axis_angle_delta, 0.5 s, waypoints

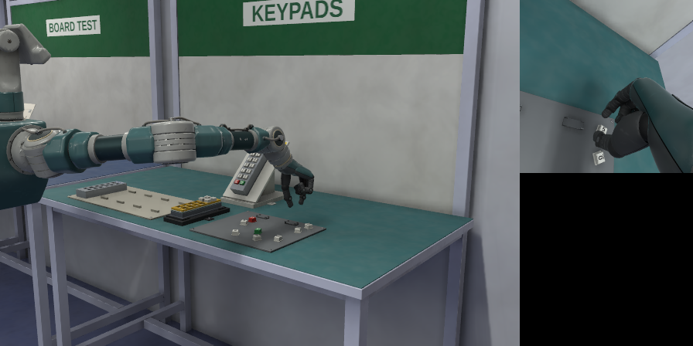R 622 -512 902, 4 0 -100, 96 -27 4, 12, tips 15 28 124, 15 66 126, 6 44 74, -10 41 66, -21 39 59. Base. Camera -648 -1428 1300, 76 63 -20, 64 -77 0

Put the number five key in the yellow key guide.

position: 1.0 -4.8 -4.1; rotation: 0.06 0.73 -0.68 3.6; gripper: 1.2; thumb: 0.0 0.0 0.0; index: 0.0 0.0 0.0; middle: 0.0 0.0 0.0; ring: 0.0 0.0 0.0; little: 0.0 0.0 0.0
base: 0.0 0.0 0.0
